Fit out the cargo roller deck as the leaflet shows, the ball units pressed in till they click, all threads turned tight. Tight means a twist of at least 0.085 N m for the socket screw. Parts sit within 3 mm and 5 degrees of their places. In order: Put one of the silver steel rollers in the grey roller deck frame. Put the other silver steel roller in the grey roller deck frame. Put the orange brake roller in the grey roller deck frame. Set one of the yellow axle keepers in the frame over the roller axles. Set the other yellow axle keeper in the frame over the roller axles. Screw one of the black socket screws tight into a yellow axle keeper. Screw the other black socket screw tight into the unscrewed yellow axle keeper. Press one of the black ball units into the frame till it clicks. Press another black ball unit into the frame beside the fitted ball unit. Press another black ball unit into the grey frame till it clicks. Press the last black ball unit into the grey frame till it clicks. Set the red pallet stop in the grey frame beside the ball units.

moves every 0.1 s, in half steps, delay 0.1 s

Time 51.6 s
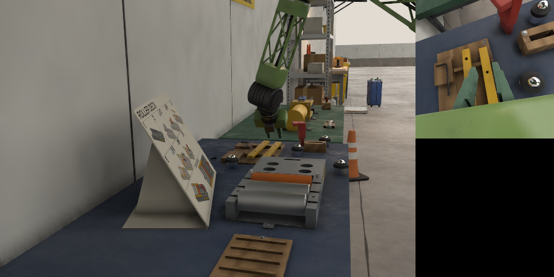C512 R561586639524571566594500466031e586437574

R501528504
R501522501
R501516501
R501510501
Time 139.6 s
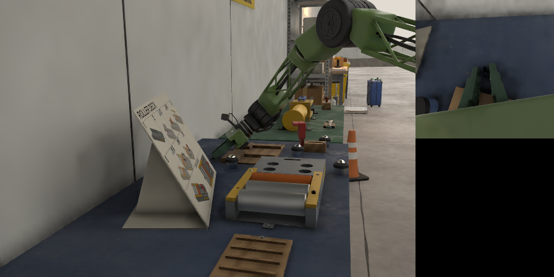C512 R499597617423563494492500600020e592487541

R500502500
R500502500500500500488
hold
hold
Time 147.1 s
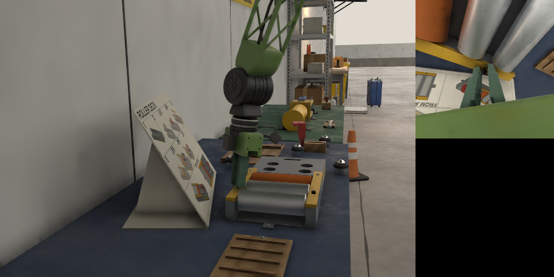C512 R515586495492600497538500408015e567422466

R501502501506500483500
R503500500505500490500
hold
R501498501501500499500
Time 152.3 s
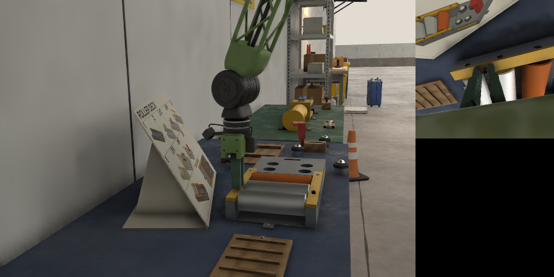C512 R515587495500600500530500596016e564423464

R499500501500426500500
R499500501500422500500
R500500500500420500500
R501500499500420500500
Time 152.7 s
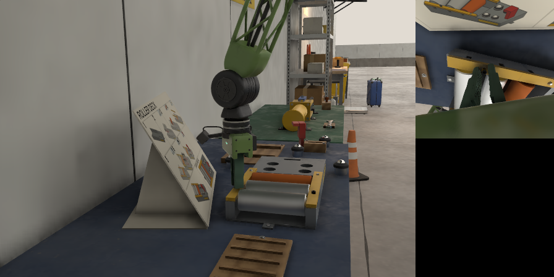C512 R515587495500600500474500597016e564424464

R500500500500420500500
R500500500500420500500
R500500500500420500500
R500498500500420500500
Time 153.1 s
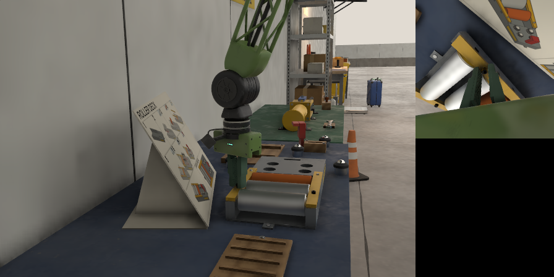C512 R515587495500600500423500564016e564423464

R500500500500420500500
R500500500500420500500
R500500500500420500500
R500500500500420500500
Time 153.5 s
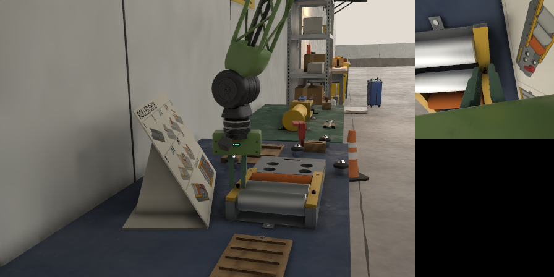C512 R515587495500600501400500508016e564423464

R500500500500420500500
R499500501500418500500
R500500500500418500500
R500500500499420499500
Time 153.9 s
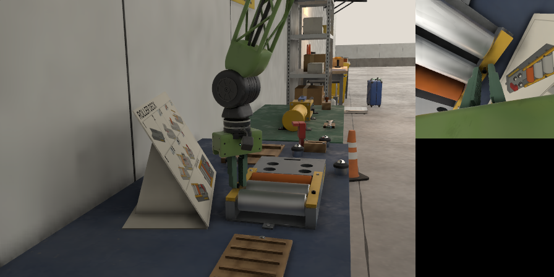C512 R515587495500600500419500442016e565423464

R500500500499420499500
R500500500500420500500
R500500500500420500500
R500500500500420500500
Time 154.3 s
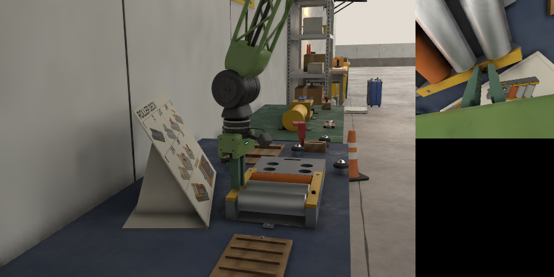C512 R515586495500600500460500408016e564423464

R500500500500420500500
R500500500500420500500
R500500500500420500500
R500500500500420500500
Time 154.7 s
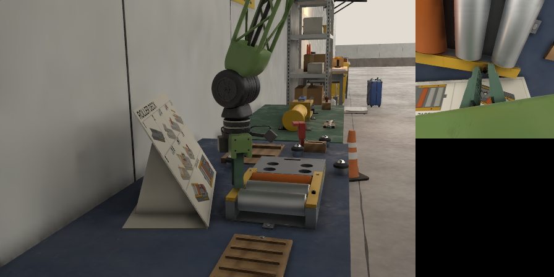C512 R515587495500600500521500402016e564423464

R500500500500420500500
R500500500500420500500
R500500500500420500500
R500500500500420500500
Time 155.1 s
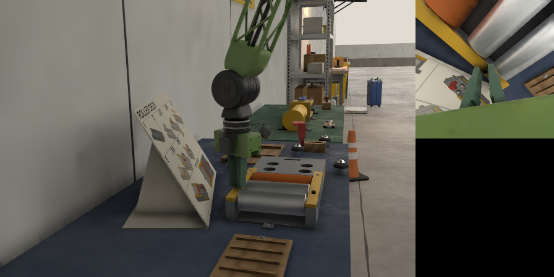C512 R515587495500600500573500432016e564423464

R500500500500420500500
R500500500500420500500
R500500500500420500500
R500500500500420500500
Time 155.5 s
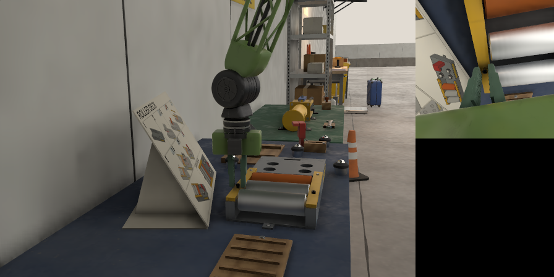C512 R515586495500600500599500487016e564423464

R500500500500420500500
R500500500500420500500
R500500500500420500500
R500500500500424500500
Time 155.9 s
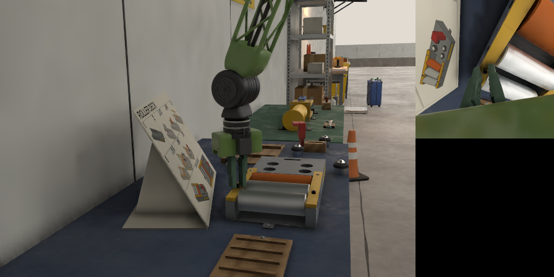C512 R515587495500600500588500547016e564423464

R500500500500450500500
hold
hold
R500498500500500500492
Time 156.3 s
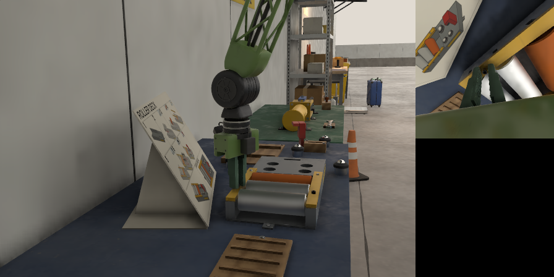C512 R515587495500600500571500571016e564423464

hold
R500500500
hold
R500500500500504500500
